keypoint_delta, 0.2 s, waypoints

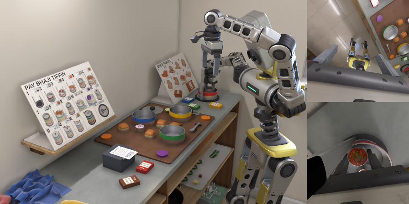R 408 885 2338, 11 99 11, 69 0 -72, 51. L 235 421 1381, 0 100 0, -25 0 97, 110. Base. Camera 928, 0 38 92, 100 0 0

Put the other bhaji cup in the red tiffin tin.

R500505500507500493493500507 L500500500 B500500500
